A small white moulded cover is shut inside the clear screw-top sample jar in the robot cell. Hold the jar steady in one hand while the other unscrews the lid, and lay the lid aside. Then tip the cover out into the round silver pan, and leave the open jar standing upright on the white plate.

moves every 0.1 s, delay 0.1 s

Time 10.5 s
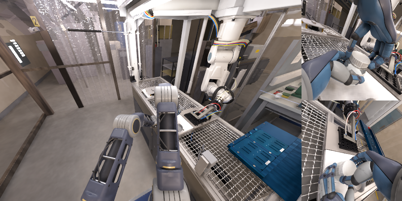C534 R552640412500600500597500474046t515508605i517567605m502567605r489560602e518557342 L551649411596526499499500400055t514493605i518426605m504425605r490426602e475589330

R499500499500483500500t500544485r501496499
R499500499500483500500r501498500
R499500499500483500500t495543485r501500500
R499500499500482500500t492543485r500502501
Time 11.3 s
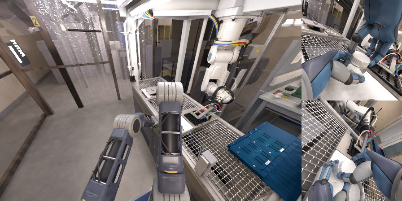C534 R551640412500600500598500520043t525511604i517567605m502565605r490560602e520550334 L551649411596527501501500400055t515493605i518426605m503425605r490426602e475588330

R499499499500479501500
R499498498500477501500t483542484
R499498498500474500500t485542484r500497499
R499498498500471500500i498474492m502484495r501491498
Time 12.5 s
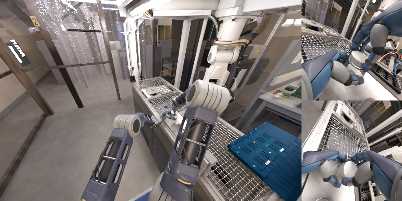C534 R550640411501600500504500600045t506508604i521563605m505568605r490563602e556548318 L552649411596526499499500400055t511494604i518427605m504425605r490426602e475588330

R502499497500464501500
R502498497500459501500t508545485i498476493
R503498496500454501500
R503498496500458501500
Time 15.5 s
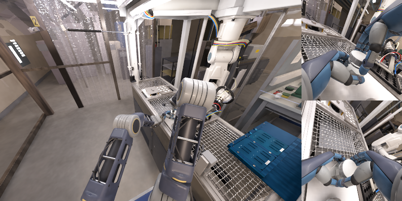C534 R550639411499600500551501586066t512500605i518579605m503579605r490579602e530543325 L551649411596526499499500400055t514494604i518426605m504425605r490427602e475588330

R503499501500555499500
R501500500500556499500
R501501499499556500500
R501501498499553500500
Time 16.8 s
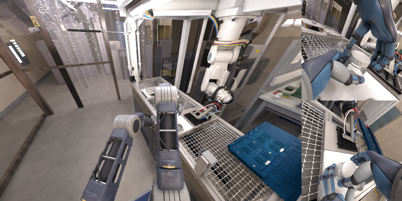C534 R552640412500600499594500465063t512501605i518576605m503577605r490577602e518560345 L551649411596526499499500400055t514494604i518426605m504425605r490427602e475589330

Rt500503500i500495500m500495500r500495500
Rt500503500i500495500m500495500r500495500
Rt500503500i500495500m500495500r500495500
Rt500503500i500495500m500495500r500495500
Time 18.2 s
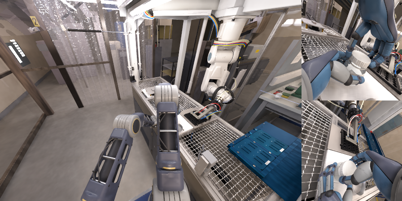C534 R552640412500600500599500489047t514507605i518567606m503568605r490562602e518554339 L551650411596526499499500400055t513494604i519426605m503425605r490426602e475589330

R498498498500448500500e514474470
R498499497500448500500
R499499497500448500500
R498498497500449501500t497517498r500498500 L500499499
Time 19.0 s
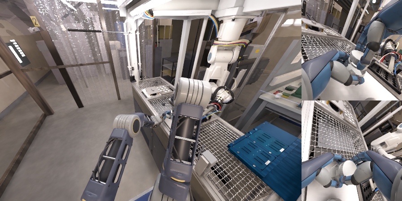C534 R550639411500600499528500596047t513508605i517567605m503568606r489562602e543544320 L551649411597526499499500400055t512494604i519427605m504425605r490426602e475588330

R501500497500467501500e565522486
R500499497500467501500
R501499497500468501500
R502498498500472501500
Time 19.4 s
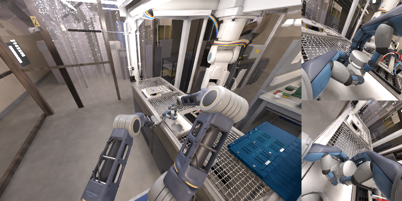C534 R550639411501600500480501598047t512508605i517567605m503568606r489562603e569555315 L551649411596526499499500400055t512494604i519427605m504425605r490426602e475588330

R502496498500482502500
R501492498
R501488498 L498499499
R500486498500500500500
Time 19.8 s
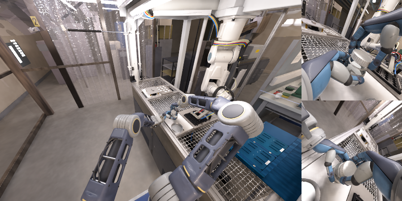C534 R550637411500600500459500591047t512507605i517567605m503568606r489562603e578562313 L551649411596526499499500400055t512494604i519427605m504425605r490426602e475589330

R500489499
L500499499
hold
hold
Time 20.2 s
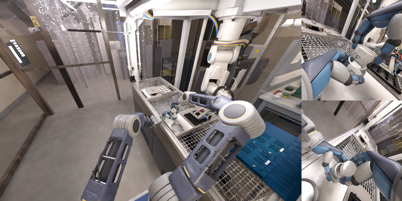C534 R551634411500600500459500591047t512507605i517566605m503568606r489562603e577561312 L551649411596526499499500400055t513494604i519427605m504425605r490426602e475589330

L500499498
hold
R503496496500502500500
R511490490500506500500
R522486482500511500500
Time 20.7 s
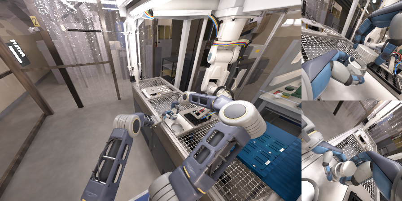C534 R553633409500600500463500593047t512507605i517566605m503568606r489562603e577559310 L551649411596526499499500400055t513494604i519426605m504425605r490426602e475588330

R534487473500516500500
R543492467500519500500
R545497465500521500500
R545502465500521500500 L500497499498500499500
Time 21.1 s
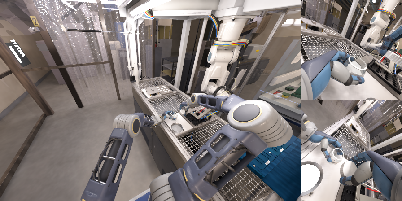C534 R569629397500600500489500599047t512507605i517566605m503568606r489562603e573550297 L551649411596526499499500400055t513494604i519426605m504425605r490426602e475589330

R545507466500520500500 L500492498494499496500
R545512466500520499500 L500487495489498493500
R542518467500519499500 L501488490483497490500t504455485i498527495m501514498r501508500
R539524469500516500500 L501490485478496488500
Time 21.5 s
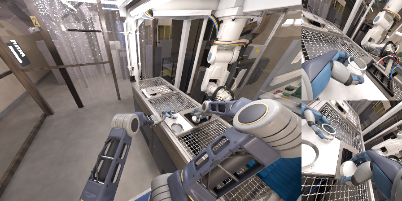C534 R588635382500600500519500598047t512507605i517566605m503568606r489562603e569545290 L551645409599517498501484401055t513494604i518426605m504425605r490426602e472585330

R535533473500512500500t501517498i500490499m501493498r501497499 L503490479477496487500
R529539478500507500500 L505486475477497486500
R519542484500503500500 L506483472477497486500
R511539490 L508481468477497487500
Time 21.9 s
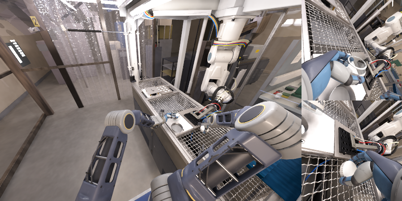C534 R601651373499600500530500595047t512506604i518566605m503567605r490561602e574549292 L553640399600496501499451413055t514493604i517426605m504425605r490426602e468578327

R504530495 L510482465477497487500
R501520498 L511487463477497487500
R500512499 L512492463477496487500
R500507499 L512495465478497487500
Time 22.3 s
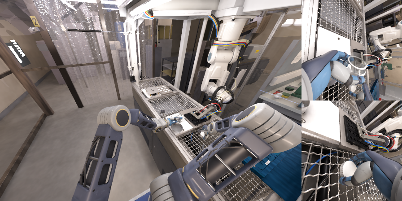C534 R602662372500600500530500595047t512506604i518566605m504567605r490561602e577553298 L558634385597479512492424435055t514493604i517426605m504425605r490426602e465570323

L510497471482498489500
L506498481487498493500
L504499491494499497500
Rt502519499m500495500 L501499497
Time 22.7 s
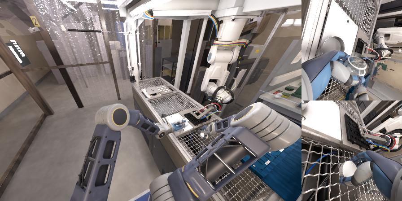C534 R602662372500600500530500595047t512506604i518565605m504567605r490561602e577553298 L561633377594472519484414451055t514493604i517426605m504425605r490426602e465568322

hold
hold
Rt501511500i500495500m500497500r500499500
Rt500502500i500499500m500499500r500499500
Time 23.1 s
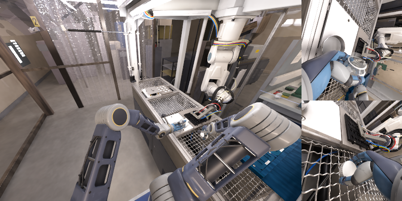C534 R602662372500600500530500595047t513506605i518566605m504566605r490561602e576553298 L561633377594472519484414451055t514493604i517426605m504425605r490426602e465568322

Rt499498500i500502500m500502500r500502500
Rt499496500i500504500m500504500r500504500
Rt499493500i500511500m500510500r500511500 Lt502456486m500514498
Rt500492499i500512500m500514500r500515500 L500499498
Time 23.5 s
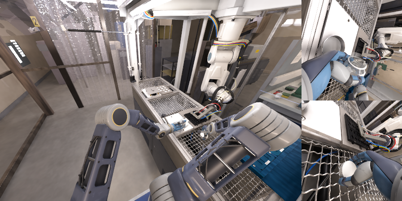C534 R602662372500600500530500595055t512503605i518570606m504569605r490565602e576553298 L561633377594472519484414451055t514493604i517426605m504425605r490426602e465568322

Rt500492499m500514500r500514500
Rt501496499i499509499m500512500
R501495500t501500500i499510499m500504500 L501499497498500498500
R502484501i499511499m500497501 L503499492493499495500
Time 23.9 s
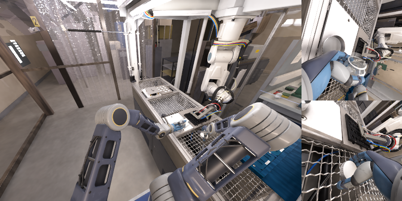C534 R602662372500600500530500595070t513496604i518574606m503584605r490579602e577553298 L561633376594471519483414452055t514493604i517426605m503425605r490427602e465568322

R504471502503501498500t500503501 L505500487487498493500
R506462503508503496500t500504501i500499500 L506500486483497491500
R507461506513505494500t500503500m500498500 L504501489482497489500e489510507
R508466507516505493500i500496500 L503501494483497490500e486513509
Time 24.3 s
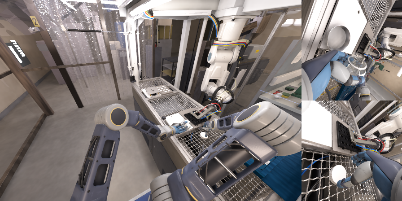C534 R605648375505599511534488593068t513499605i518580605m503579606r490579602e571547293 L563633372588465530473408471055t514493604i517426605m503425605r490427602e462570324

R509472507517505493500e483488502 L501501497484498491500e488512508
R510476508517505493500 L501499498487498492500
R511477509516505493500 L501499498488498493500
R513477509516505493500 L501500499488498494500t501455486
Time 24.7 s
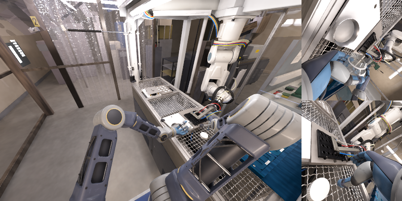C534 R609637379517593533538463585066t513500604i518578605m504579605r490579602e565543294 L564634372583462541463408490055t514493604i517426605m503425605r490427602e458575326

R515476512517505493500 L501501500489499494500
R518474515517506492500 L500501500489499493500e489516508
R521473518515505493500 L500503500489498493500
R521473519512504495500 L500504500489498493500
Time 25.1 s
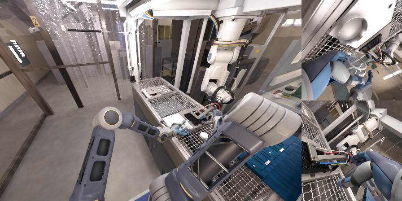C534 R618626387530580552538440570066t513500604i518578605m504579605r490579602e566545297 L564635373578462550454411505055t513493604i517426605m503425605r490426602e454580329

R520476518508503496500 L500504501489498494500
R515482514504501498500 L500505501489498494500
R510488509502500499500 L501505500489499493500
R505493503 L499505501489499493500e489522507
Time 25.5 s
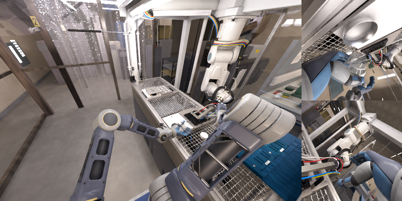C534 R625618393534575557538434564066t513500604i518578605m504579605r490579602e568546298 L564638374573464558445418518055t513493604i517426605m503425605r490426602e451587332

R501497500 L498504502489498494500e490521506
L498503503488498494500e489520505
L497502505488498493500
L496500506487498492500
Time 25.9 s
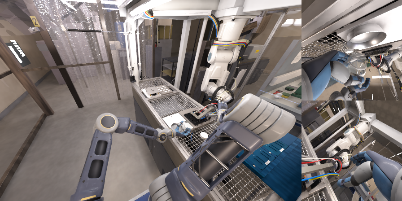C534 R625618394534574557538433564066t513500604i518578605m504579605r490579602e568546298 L563640376568468566437428530055t513493604i517426605m503425605r490426602e446595334

L494499506486498492500
L494497507486498491500
L494496507486498491500
L494496506485498491500
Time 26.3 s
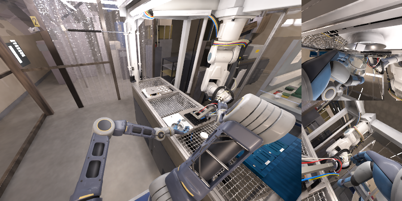C534 R625618394534574557538433564066t513500604i518578605m504579605r490579602e568546298 L560639380562475574428445542055t513493604i517426605m503425605r490426602e440604335

L495496505486498492500
L497496503489498494500
L498497502493498496500
L499498500497499498500
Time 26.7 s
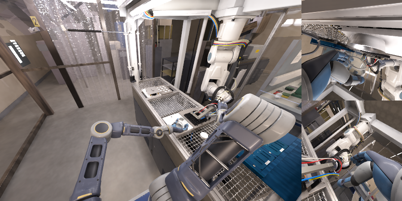C534 R625618394534574557538433564066t513500604i518578605m504579605r490579602e568546298 L559638382558483580422459548055t513493604i517426605m503425605r490426602e438609335

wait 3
L500499499
hold
L501499499
hold
hold
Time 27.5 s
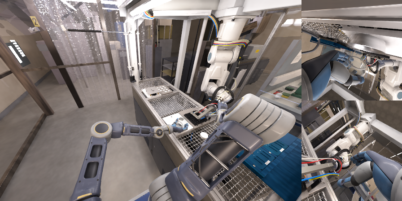C534 R625618394534574557538433564066t513500604i518578605m504579605r490579602e568546298 L559639382558483580422460548055t513493604i517426605m503425605r490426602e438609335

hold
L501500496506501503500
L503502493513502507500
L506503489519503511500
L509503486524504514500e520470498
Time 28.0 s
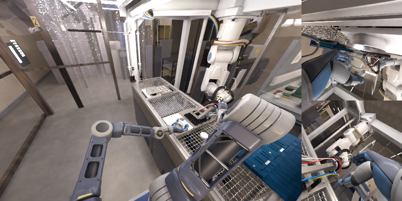C534 R625618394534574557538433564066t513500604i518578605m504579605r490579602e568546298 L560639380560477576426449543055t513493604i517426605m503425605r490426602e441603335

L509499485526504515500e523465496
L507496487526504515500e524461493
L504490489527504516500e523458489
L501487492527504516500
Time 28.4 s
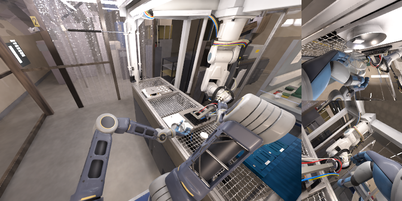C534 R625618394534574557538433564066t513500604i518578605m504579605r490579602e568546298 L564639374571465561443421522055t513493604i517426605m503425605r490426602e451587332

L499487495526504515500
L499491496526504515500
L499494497526504515500
L498496500526504515500
